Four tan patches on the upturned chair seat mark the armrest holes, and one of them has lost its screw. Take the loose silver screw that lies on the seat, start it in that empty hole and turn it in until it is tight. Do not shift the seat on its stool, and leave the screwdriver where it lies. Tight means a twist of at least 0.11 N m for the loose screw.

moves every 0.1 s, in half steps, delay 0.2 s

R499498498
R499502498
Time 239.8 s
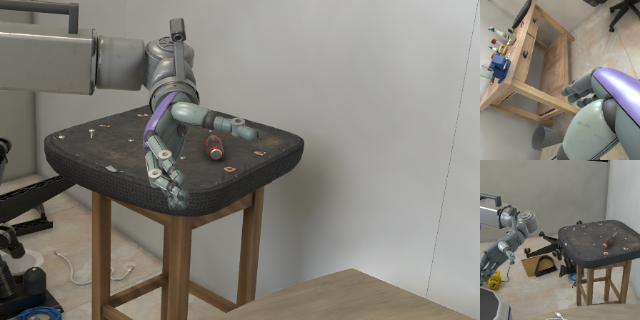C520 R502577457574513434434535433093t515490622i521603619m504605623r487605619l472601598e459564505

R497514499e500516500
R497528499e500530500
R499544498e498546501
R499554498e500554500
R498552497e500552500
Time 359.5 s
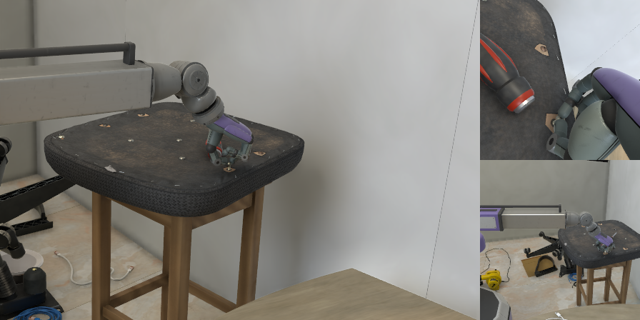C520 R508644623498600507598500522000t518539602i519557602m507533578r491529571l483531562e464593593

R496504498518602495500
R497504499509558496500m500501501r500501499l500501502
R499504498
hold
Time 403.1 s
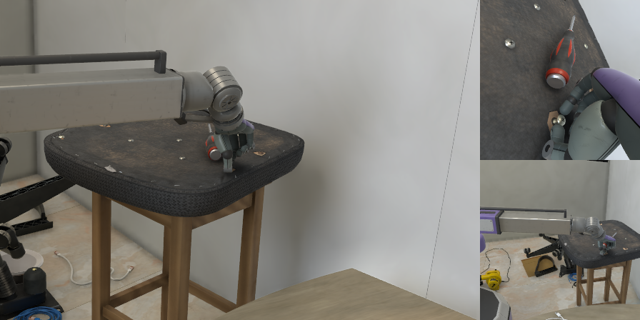C520 R509645623519598498508500600003t518532604i518564605m507536587r492531578l482532570e481594581

hold
R497498499500504500500i499500500
R499498498501506502500t500499499i500498499
R499498498501512502500t501503497i501494497m500499497r500499497l501500498
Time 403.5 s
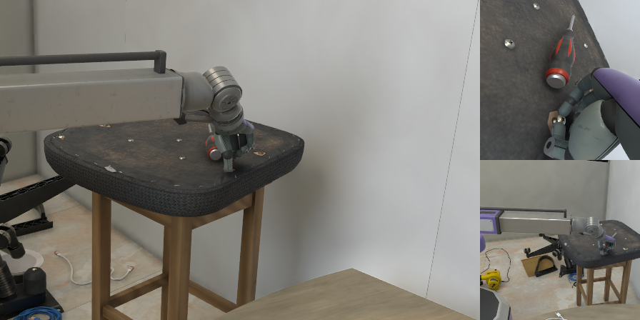C520 R509645623518598498509500600000t518536604i519561605m507536587r492531578l482532570e480594581

R500498500501522504500t501507495i502490494m500498496r500499496l502499496
R499498498502536506500m500498496r500499496
R498498497505560511500t501508496i502491495m500498496r500499496l502499496
R498502497508592516500t501505499i501495499m500498496r500499496l501499496
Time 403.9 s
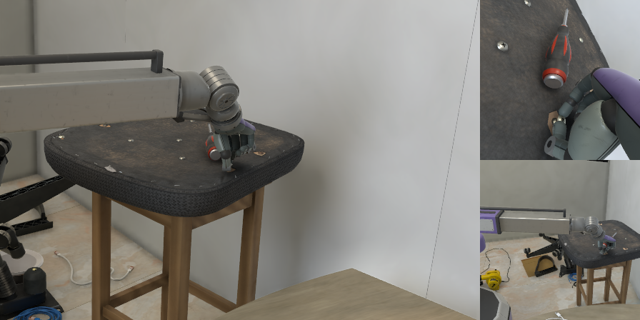C520 R509645623514599496528500596000t517538602i519557602m507535583r492530575l483531567e478594582

R497502495512616518500t500502500i500498500m500499496r500499496
R497502495516624516500t501501500m500499496r500499496l500500498
R497504495521626513500
R497504495523626509500m500501500r500501498l500501501
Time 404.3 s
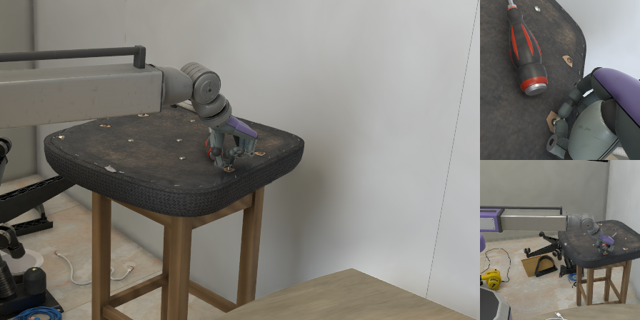C520 R508645623501600499580500559000t517539602i519557602m507533578r492529571l483530563e468593588

R495504496524628503500
R495504496522628497500
R496504498518602495500
R497504499509556496500
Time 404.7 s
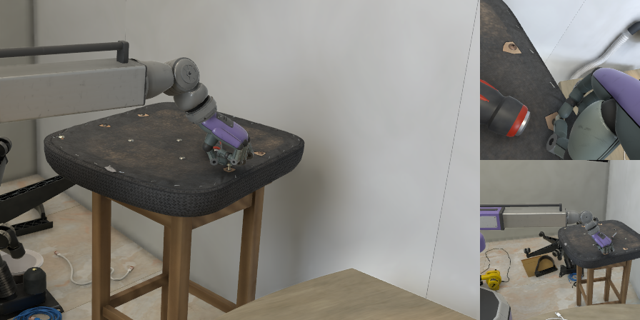C520 R508645623505599516595500470000t518539603i519557602m507534578r492530570l483531563e460594600

R499504498503520498500
Rt500501499m500500501r499500500l501500502
hold
Rl500500501
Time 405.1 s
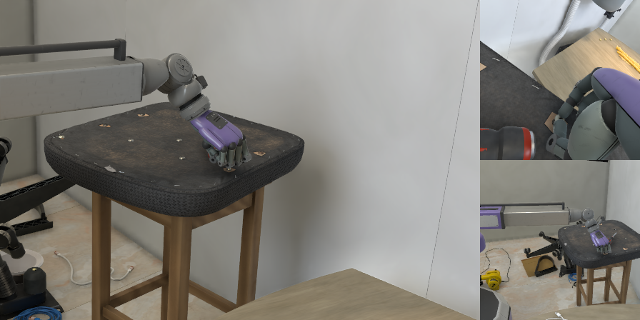C520 R508645623509598518590500456000t518538603i519557602m507534579r492530571l483531564e459595605

R501500497498498501500i500499500m500500499r500500499
R501498497498494501500t500499500i500501500m500500499l500500499
R501498497497486502500
R501496497497474502500t500499500i500501500
R501496497492450503500t500498500i500502501
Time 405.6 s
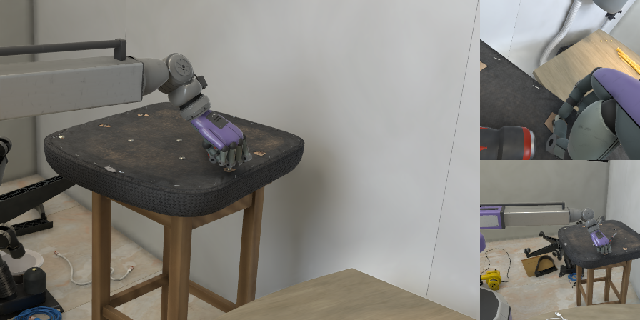C520 R508645623508598516591500459000t518537603i519558602m507534578r492530571l482531563e459595604

R502496499485424503500t500496500i499504501
R502498499481398501500t500496501i499505501
R503498501479382497500t500497500
R502496499478374493500i500502501m500501503r500500503l500501502
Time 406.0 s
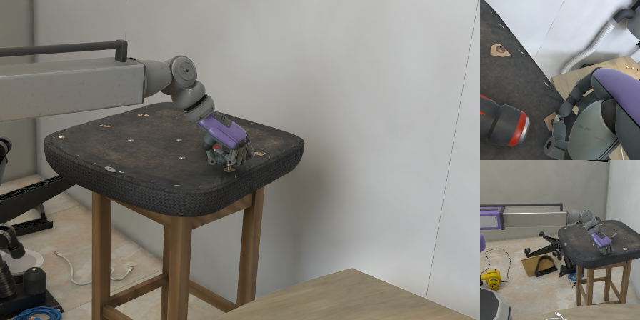C520 R508645623499600509600500505000t518534603i519561603m507534578r492530571l482531563e462594596

R503496501479374487500t500499500m500501505r500500504
R501496502483374482500m499501506r500500505l500501502
R501496502487376480500m499501505r500501504l500501505
R499498503492392481500t500500501l500501505
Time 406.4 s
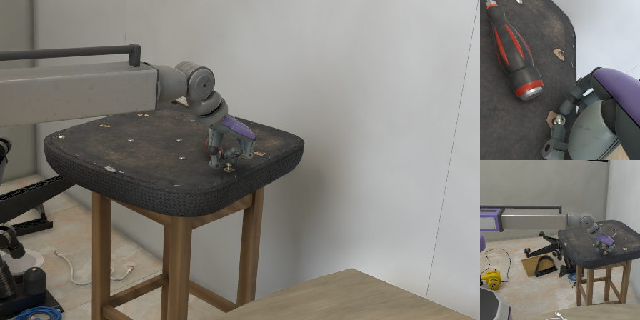C520 R509645622506600495563501577002t518532603i519563604m507535583r492530575l482532565e471593586

R500500500497416485500m500501502l500500505
R498502501500450493500m500501502r500501501l500500502
R499500498501478497500
Rl500500501
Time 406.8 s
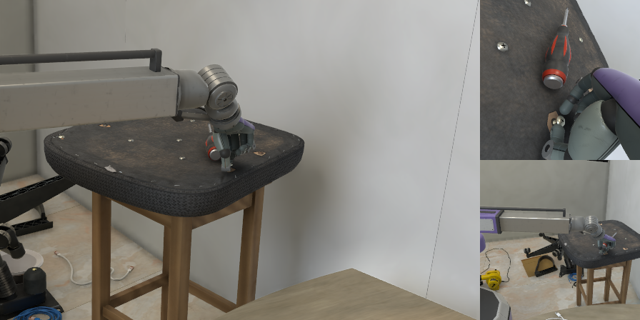C520 R509645623519598498510500600002t518532604i519563604m506536586r492531578l482532570e480594581

hold
hold
R499498498501502502500t500504500i500497500
Rt500505500i500496500
R499498498500504500500i500496500
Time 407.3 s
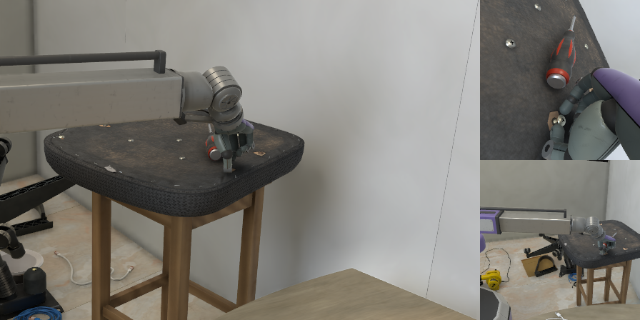C520 R509645623519598498508500600002t518533604i519563604m506536587r492532578l482532570e480594581

R500498500500506500500i500498500
R500498500501508502500t500499499i500498499
R499498498501514504500t500503497i501495497m500499497r500499496l501500498
R499498498502528506500t501507495i502491495m500498496l502499496
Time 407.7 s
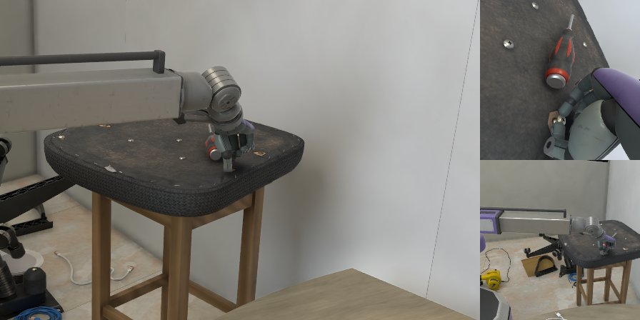C520 R509645623518598498512500599000t518535604i519560605m506536587r492532578l482532570e480594581

R499498498503546508500t501508495m500498496r500499496
R499500496506578513500t500508497m500498496r500499496l502499496
R499502496509606518500t500504500i500496499m500498496r500499496l501499496
R497502495514620517500t500502501i500498500m501499496r500499496
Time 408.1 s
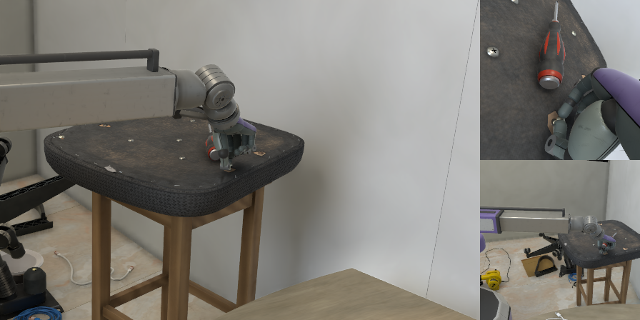C520 R509645623511599496541500591000t518538602i520556602m506534582r492531574l483531566e475594583

R498504494519624514500t501501500r500499496l500500498
R497504495521626510500
R497504495523628506500i500497499m500501500r499500499l500501501
R495504496524628501500
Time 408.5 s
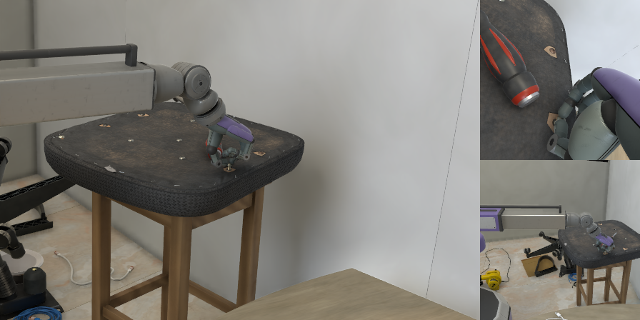C520 R508645623499600504595500532000t517539602i520557603m507533579r492529570l483530562e465594592

R495504496524620496500
R497504495514580496500
R498504497505538497500
hold
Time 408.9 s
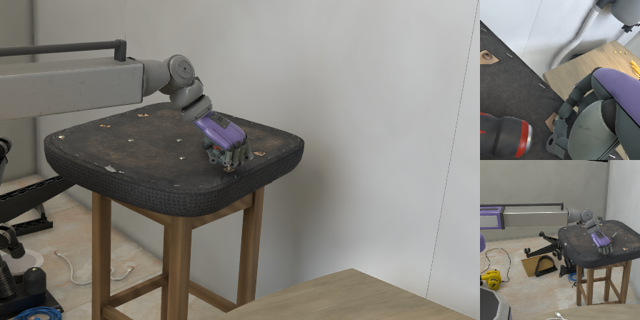C520 R508645623508598518591500459000t518538603i519557603m507534579r491530571l482531563e459595604

hold
hold
R498502497498496501500i500499499
R498500497498492501500t500500501i500499500r500500499l500500499
R499498496497486502500t500499500i500501500r500500499l500500499
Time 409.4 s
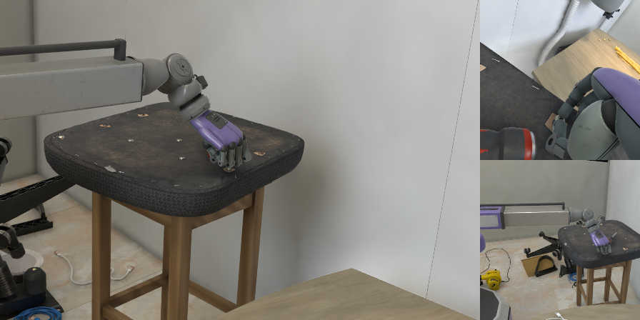C520 R508645623509598517590499455000t518538603i519557603m507534579r491530571l482531563e459595605

R501496497497476502500r500500501l500500501
R501498497491450504500t500498500i500501500r500500501l500500501
R501498497485422503500i500502500
R502498499481398501500t500495501i499505501r500500499
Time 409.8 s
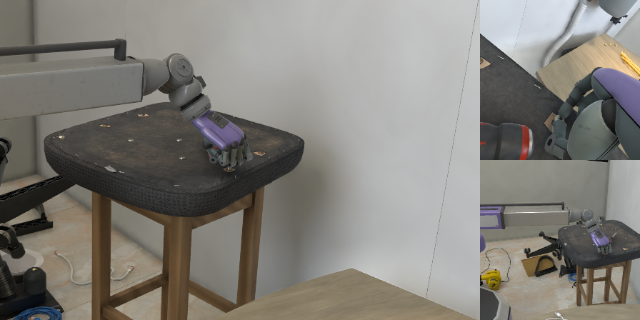C520 R508645623505599515596500472000t518537603i519558603m507534579r491530571l482531563e460594602

R503496501479382497500i499506502
R503496501478376493500t500497500
R503496501479374487500i500501501m500500502r500500502l501500502
R501496502483374482500t499500500m500501504r500501503l501500504
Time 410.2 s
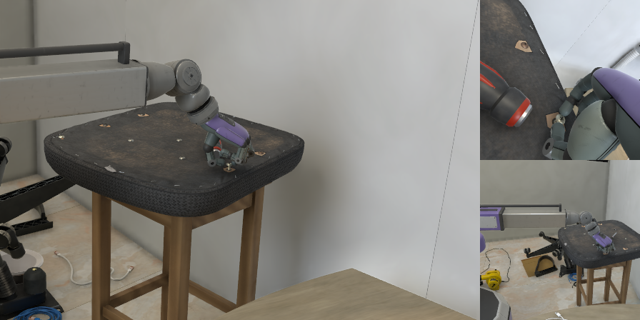C520 R508645622499600503594500535001t518533604i518563604m507534579r491530571l482531563e466593590

R500498500488376482500m499501505r500500504l500501506
R500498500493392483500m499501504r500501503l500502505
R500500500497414485500m499501503r500501503
R498500501499450491500m500501503l500501502
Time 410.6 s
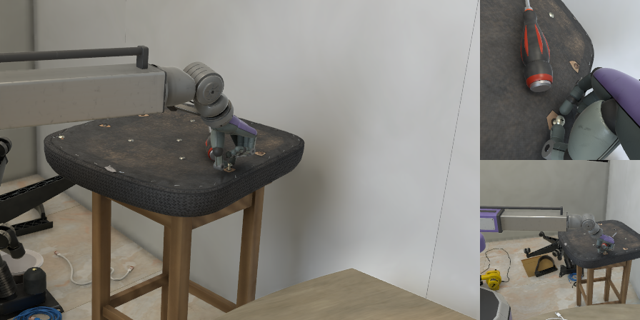C520 R509645622512599495537501593002t518532604i519563604m507535583r492530575l482531567e477593582

Rl500500502
Rm500501502
hold
hold
